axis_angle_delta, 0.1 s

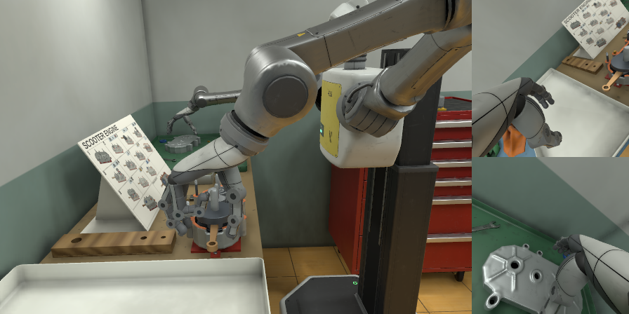R 713 -656 859, 4 -1 -100, 96 -26 4, 104, tips 7 -23 127, 25 125 126, 6 127 126, -11 128 122. L 459 598 1003, 0 0 -100, -97 25 0, 58, tips 13 -14 134, 26 -88 135, 7 -88 135, -11 -44 71. Base. Camera 405 1033 1243, 2 -96 -30, -100 -1 -4

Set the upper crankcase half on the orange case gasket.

right position: 0.2 0.2 -2.2; rotation: -0.07 0.01 -1.00 0.5; thumb: 0.0 -0.2 -0.1; index: 0.0 0.2 -0.2; middle: 0.1 0.1 0.0; ring: 0.0 0.0 0.0
left position: 0.0 0.0 0.0; rotation: 0.37 -0.92 0.16 0.1; gripper: 5.9; thumb: 0.0 0.0 0.0; index: 0.0 0.0 0.0; middle: 0.0 -0.1 0.0; ring: 0.0 0.0 0.0
base: 0.0 0.0 0.0
